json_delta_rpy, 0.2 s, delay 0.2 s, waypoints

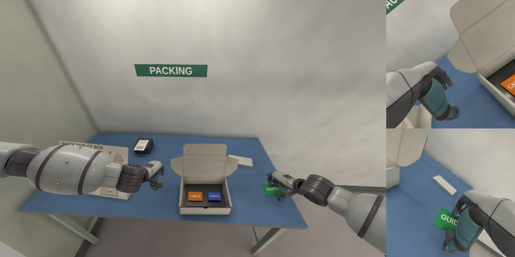R 616 -286 871, 2 0 -100, 95 30 2, 27, tips 24 26 136, 24 91 138, 9 56 78. L 459 316 933, 7 1 -100, -98 -20 -7, 61, tips 21 -17 153, 30 -99 154, 6 -99 154. Base. Head 17 36. Camera 131 25 1552, 78 23 -58, 29 -96 0

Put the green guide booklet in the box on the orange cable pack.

{"right": {"position": {"x": -38.6, "y": 83.9, "z": 35.1}, "rotation": {"roll": -0.1, "pitch": 0.0, "yaw": 0.5}, "grip": 0.22, "thumb": {"thumb_x": -0.3, "thumb_y": 1.5, "thumb_z": -0.5}, "index": {"index_x": -0.4, "index_y": -0.7, "index_z": 0.3}, "middle": {"middle_x": 0.0, "middle_y": -0.8, "middle_z": 1.4}}, "left": {"position": {"x": -0.1, "y": 0.3, "z": -0.1}, "rotation": {"roll": -0.1, "pitch": 0.5, "yaw": 0.7}, "grip": 0.51, "thumb": {"thumb_x": -0.2, "thumb_y": 0.0, "thumb_z": 0.0}, "index": {"index_x": 0.0, "index_y": -0.1, "index_z": 0.0}, "middle": {"middle_x": -0.1, "middle_y": -0.8, "middle_z": 0.0}}, "base": {"forward": -0.2, "left": -0.1, "turn_left": 0.0}, "head": {"pan": -0.4, "tilt": 0.1}}
